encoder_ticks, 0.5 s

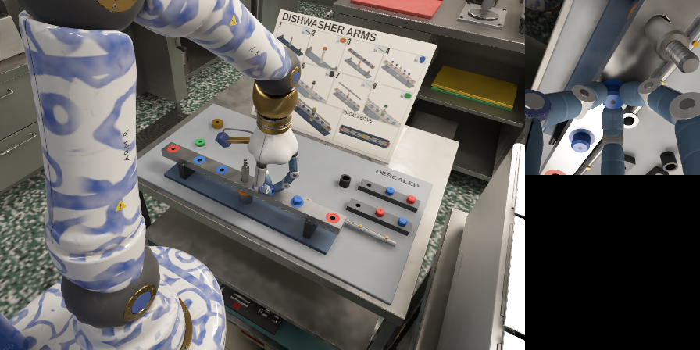R joints 5 6 -1 125 0 49 -6, 400 -36 94, 0 -1 -100, 100 0 0, 10, tips 0 -13 145, 11 8 145, -10 7 145. Torso joints 518. Base. Camera -49 -270 598, 64 36 -68, 51 -86 3
2101,2118,2035,3466,2045,2606,1982,10,0,-13,145,11,8,145,-10,7,145,518,0,0,2048

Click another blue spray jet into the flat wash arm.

2100,2120,2035,3467,2044,2602,1985,3,0,-3,140,-2,0,137,2,-2,137,518,0,0,2048
